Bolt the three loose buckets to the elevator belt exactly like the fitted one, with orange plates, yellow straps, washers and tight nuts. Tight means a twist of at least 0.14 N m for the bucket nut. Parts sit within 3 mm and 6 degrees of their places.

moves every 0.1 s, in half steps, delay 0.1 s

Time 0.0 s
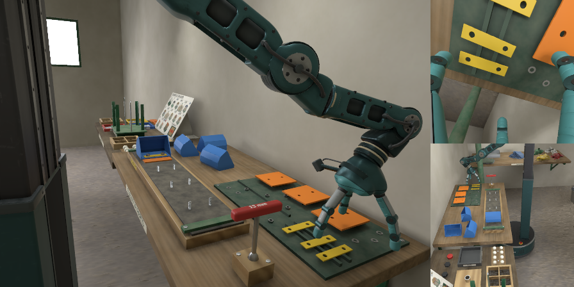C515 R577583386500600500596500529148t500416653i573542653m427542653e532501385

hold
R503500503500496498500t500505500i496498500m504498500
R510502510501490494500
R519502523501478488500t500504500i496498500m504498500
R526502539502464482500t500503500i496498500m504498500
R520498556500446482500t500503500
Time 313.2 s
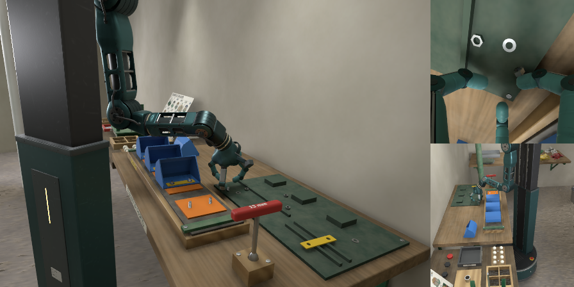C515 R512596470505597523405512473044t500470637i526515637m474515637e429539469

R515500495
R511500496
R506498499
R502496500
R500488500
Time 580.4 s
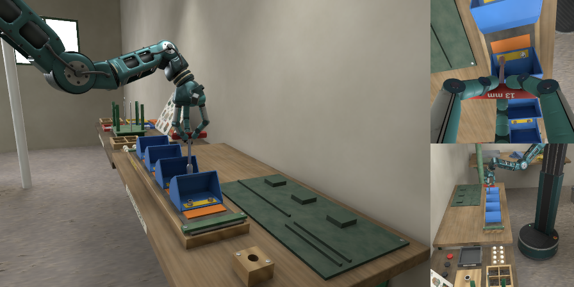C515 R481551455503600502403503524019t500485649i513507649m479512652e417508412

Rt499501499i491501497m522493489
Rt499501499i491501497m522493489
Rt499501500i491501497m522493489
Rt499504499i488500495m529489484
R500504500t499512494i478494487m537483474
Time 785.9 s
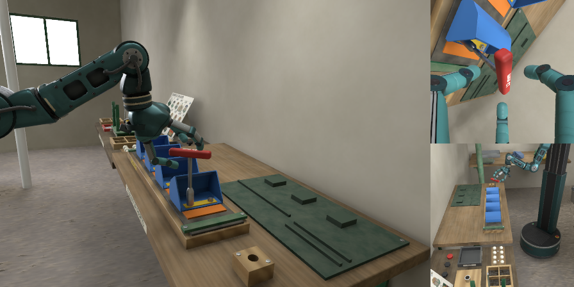C515 R482550414558566548551425542072t500455653i538522653m461522652e401525372

R521496490485394505500
R524492495474396506500
R522490501465398500500
R521490507459400493500
R518504510456402486500
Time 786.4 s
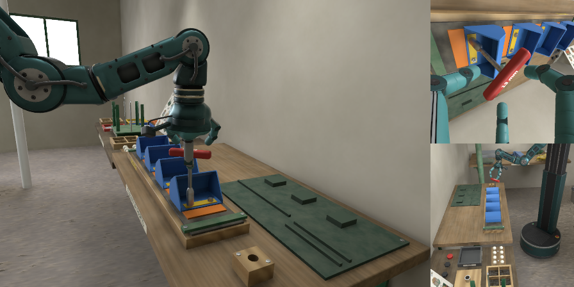C515 R487549412494578562491438578072t500455653i538522653m461522652e426510374

R515526514458402476500
R504534509477446484500
R491526496509526506500
R482516488533580518500
R481512485541596518500
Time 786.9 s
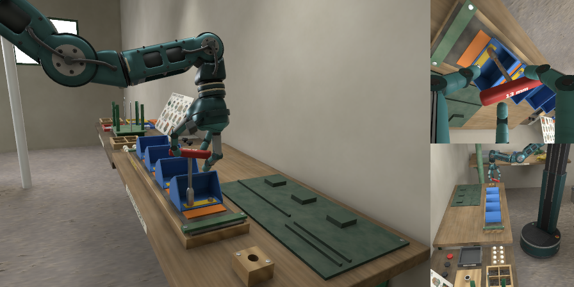C515 R488554413476591535448457574072t500455653i538522653m461522652e432502383

R477510491541598509500
R474510498538600503500
R473508508530602496500
R475504513520604494500
R478502515512606494500m501499500
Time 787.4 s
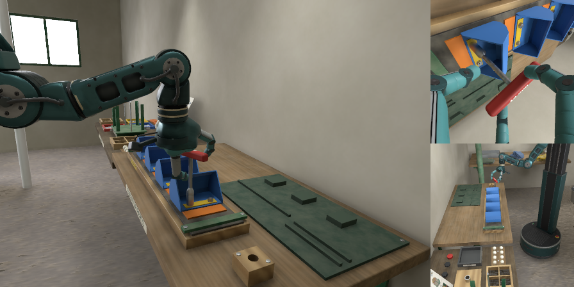C515 R484556413523570568522429567073t500455653i538522653m461523652e412520370

R484500517505604497500
R490500518502604500500
R496502519502604500500
R497502522500604502500
R501498525500604508500
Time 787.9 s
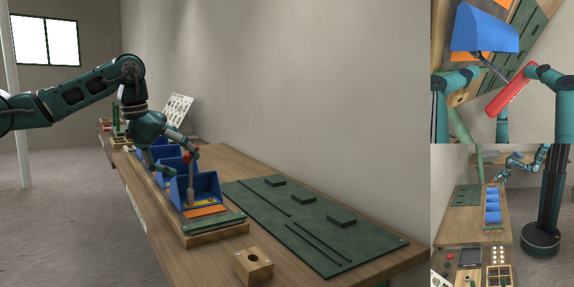C515 R481556416573566520563425518072t500455653i538522653m462522652e397526375

R505496524505604515500
R510494521509604523500
R512492517518604529500
R515488514528600529500
R518488510535598526500
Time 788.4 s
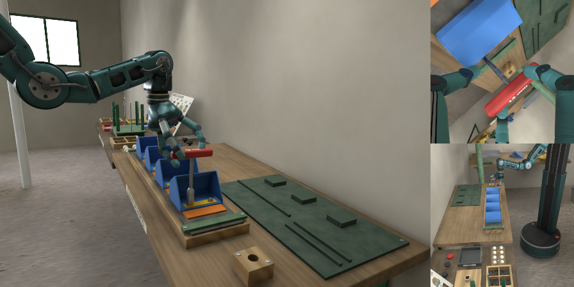C515 R482556421548578459559437449072t500455653i538522653m462522652e414512394

R519488504542596522500
R516490502538582515500
R508494500521544507500
R500498500508514500500
hold
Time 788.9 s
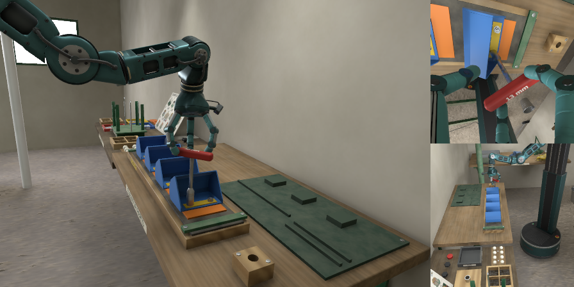C515 R485553423503594467510467406072t500455653i538522653m462522652e428502393

hold
hold
hold
R493506496481458496500
R482510496462418487500
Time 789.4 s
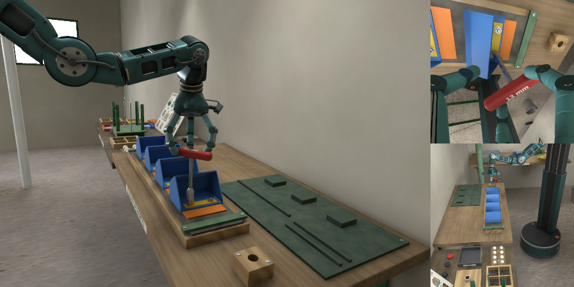C515 R485554422506594466513466407072t500455653i538522653m462522652e427502394

R477512495457404480500
R477510491463402473500
R481508483472402471500
R487504476480400473500
R494492474489396477500
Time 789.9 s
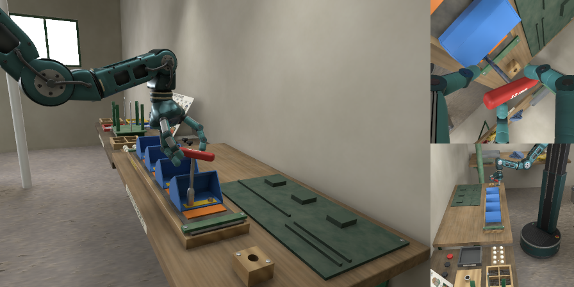C515 R481556420555575463561434457072t500455653i538522653m462522652e411514392

R498482475495394485500
R503478476500394492500
R507478479500392498500
R510484482500392500500
R516490483498392500500
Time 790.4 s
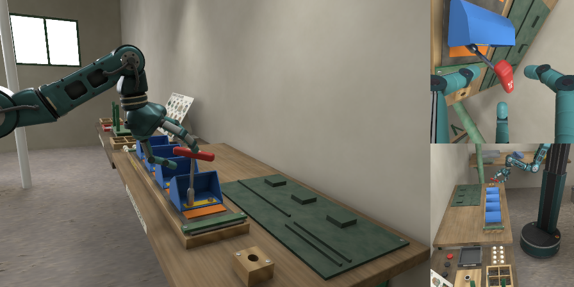C515 R481551415569566529561425525072t500455653i538522653m462522652e398525374

R520494486496392501500
R521496488489394504500
R522494493478396505500
R523492497468396505500
R521490505462400497500
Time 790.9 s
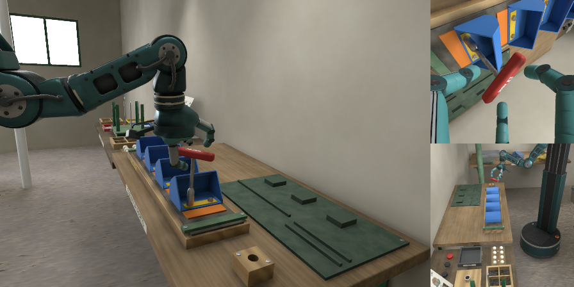C515 R485549412513572568513430571072t500455653i538522653m462522652e418516371

R521492509457402490500
R516514512457402480500
R511534513464416477500
R499534504493484494500
R488520491524558514500
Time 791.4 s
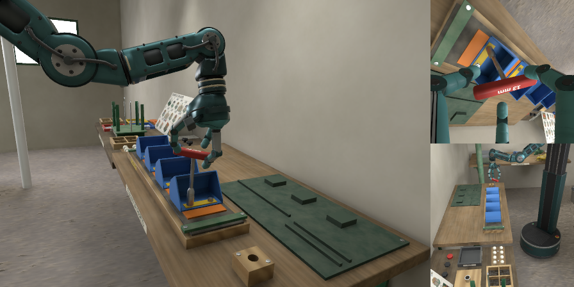C515 R489552413475592529439462570072t500455653i538522653m462522652e432501384

R481514483539592519500
R478510487542598514500
R474510496539600507500
R472508504535602500500
R473506510526604496500
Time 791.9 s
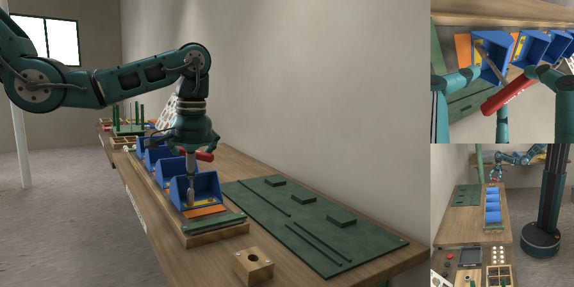C515 R485556412510573567509432573072t500455653i538522653m462522652e415518371

R476504513516604493500
R482502516507604495500
R488500518502604498500
R492500519502604500500
R495500521502602500500m499500500
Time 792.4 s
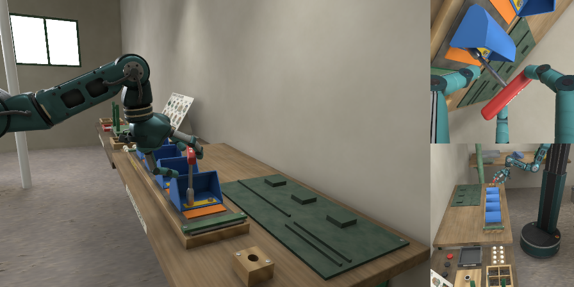C515 R481556415564566540556425535072t500455653i538522653m462522652e397526372

R499500522501604504500
R503498523502606511500
R507494524506606520500
R512492521513604525500
R515490516522602530500
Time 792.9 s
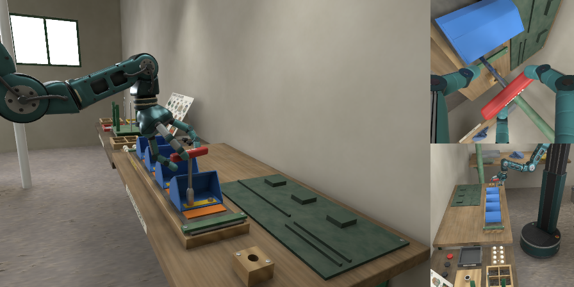C515 R481556420564571472565430471073t500455653i538522653m461522653e406518389

R516490512532600530500
R519488506542598524500m501500500
R518488502543592518500
R504496499515530506500
R486506497479454493500
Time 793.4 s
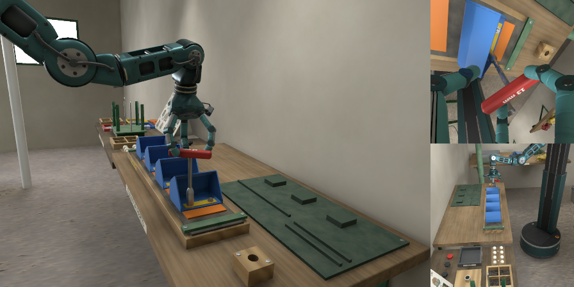C515 R485554422507593464518463409072t500455653i538522653m461522653e427502394

R477512495461412481500
R477510493463402475500
R481508485470400471500
R486506478478400470500
R492496472487398476500
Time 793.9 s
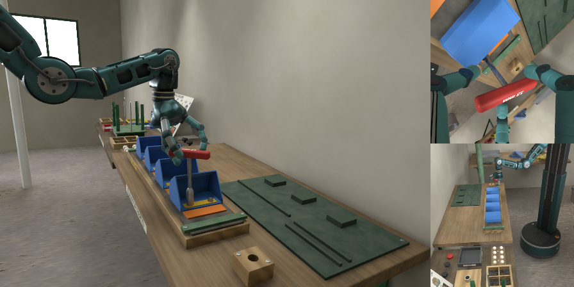C515 R481555421552576462561435454072t500455653i538522653m462522653e412513393

R496484472495394485500
R501478476498392491500
R507476479499392496500
R510482482500394498500
R514490483500392500500
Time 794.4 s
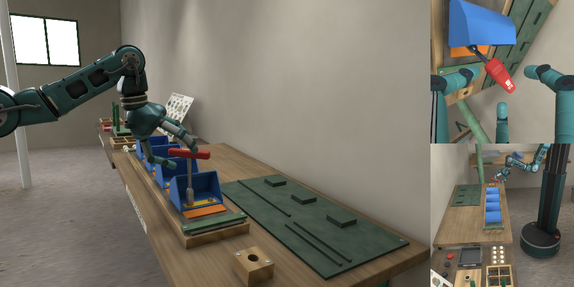C515 R481551415571566525562425522072t500455653i538522653m462522653e398525375

R520494484496392501500
R522496486491392504500
R522494493482394506500
R523492497470396505500
R522490503462398497500
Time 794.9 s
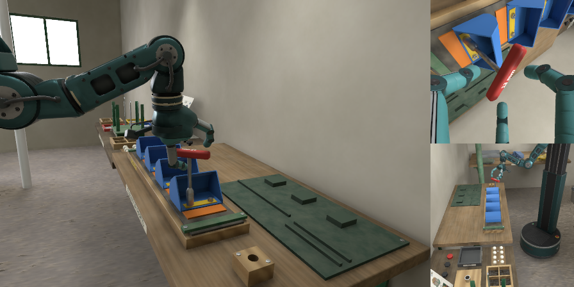C515 R485549412516571569516429569072t500455653i538522653m462522653e417517371

R519492508459402491500
R516510512457404482500
R513530515460406477500
R508530510473436482500
R503514505490476490500
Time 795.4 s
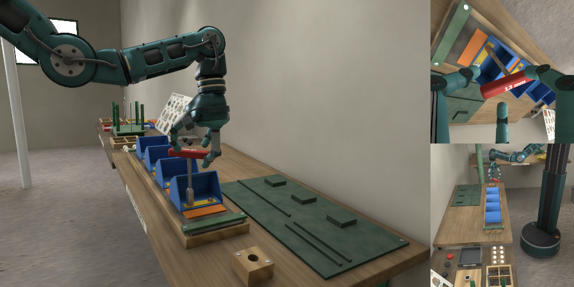C515 R489552413475592530440461570072t500455653i538522653m462522653e432501384

R500504500499496496500
hold
R498500498500502500500
R493504494512532509500
R486510491528572521500
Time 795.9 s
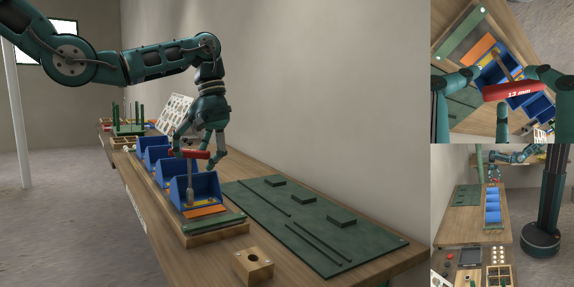C515 R490553413476594523431467565072t500455653i538522653m462522653e431502386

R482512488540592521500
R480510489544596516500
R477508493541598509500
R473508500536602502500
R473506508526604496500
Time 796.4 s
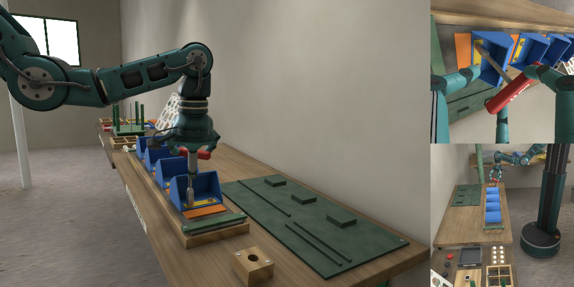C515 R485556412507574567506433574072t500455653i538522653m462522653e416518371

R476504513516604493500
R482502516509604496500
R486500517504604499500
R492500519500604500500
R495500521500604500500
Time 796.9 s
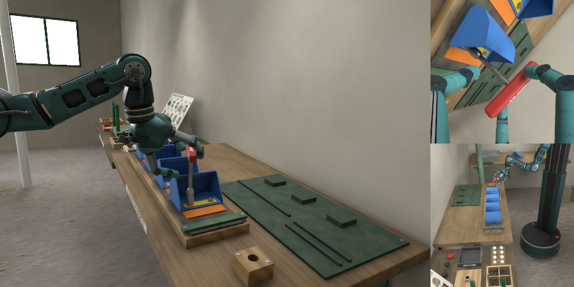C515 R481556415562566543554425537072t500455653i538522653m462522653e398526372

R499500522502604502500
R501498523502606509500
R505496524504606517500
R509494523511604525500
R514490518522600530500
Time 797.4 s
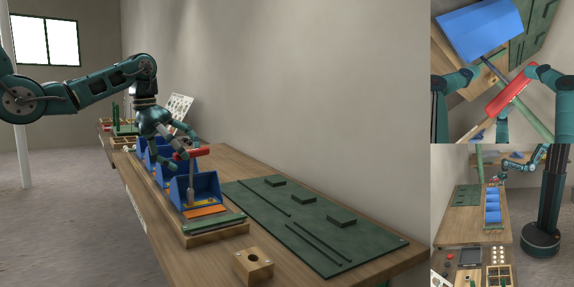C515 R481556420562572468564431467072t500455653i538522653m462522653e410515393

R518488512530600529500
R519488506537598525500
R520488503543596518500
R508494500523546507500
R488504497487468495500
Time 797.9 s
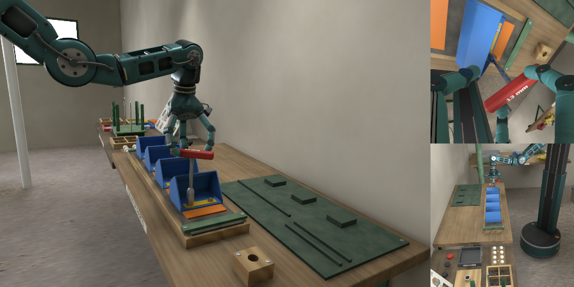C515 R485554422508593463518462409072t500455653i538522653m462522653e427502394

R477512495465418484500
R477512493460402477500
R480510487467400472500
R484506480476400470500
R492496473487398475500
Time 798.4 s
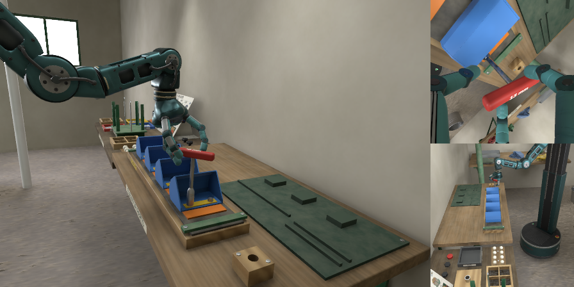C515 R482556421550577461560436451072t500455653i538522653m462522653e413513394

R496486472494396482500
R502480474498394489500
R505478479499392496500
R510480482498392498500
R514488483498392500500
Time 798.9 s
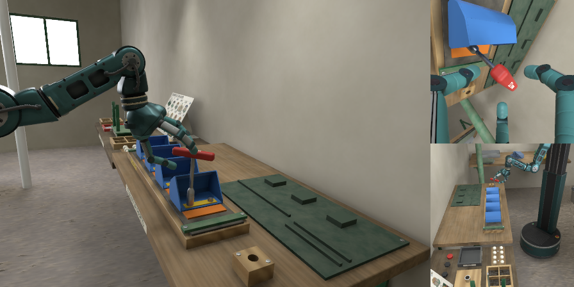C515 R481552415571566523563425520072t500455653i538522653m462522653e398525375

R518492484498394502500
R522496486493392505500
R523496491484394507500
R523492497472396504500
R522490503464398498500
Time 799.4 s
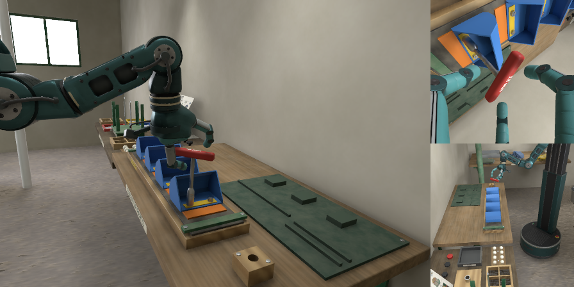C515 R485550412518570569518429568072t500455653i538522653m462522653e416517371

R519490506459400493500
R516506510458404486500
R515528514458404476500
R505534507481454485500
R491524496511532507500
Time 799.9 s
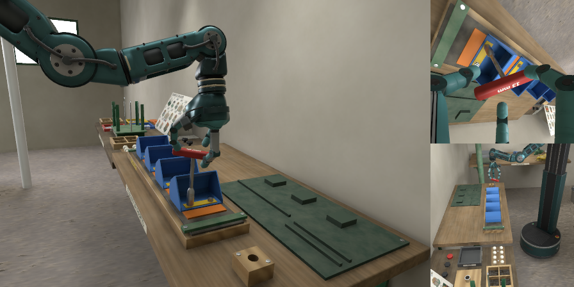C515 R489552413475592528439462569072t500455653i538522653m462522653e432501384

R481516485533582518500
R479512485543598518500
R477510493543600510500
R475508501536600502500
R473508508528602496500
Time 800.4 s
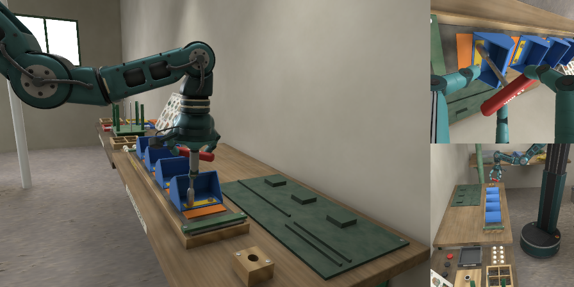C515 R486556412504575566503434575072t500455653i538522653m462522653e418517371

R475506513520606494500
R478502515512606494500
R484500517505604497500
R490500516500602500500
R496500519500602500500
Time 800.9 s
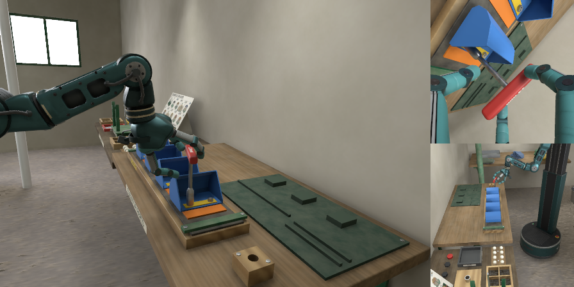C515 R481556415561566545553425539072t500455653i538522653m462522653e398526372

R499500522502604502500
R501498525502606509500
R505496524505606515500
R509494523509604523500
R512492519518602529500
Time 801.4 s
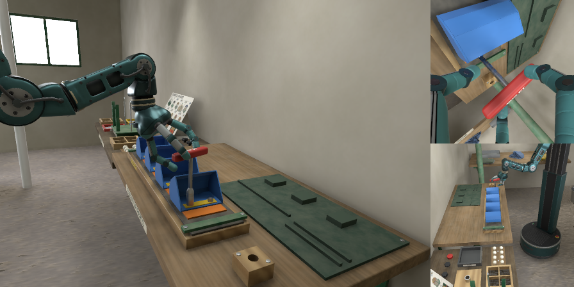C515 R481556419568570477566428476072t500455653i538522653m462522653e405519387

R515490514528600529500
R519488508537598527500
R519488504545598520500
R516490502538578513500
R506496499519540506500
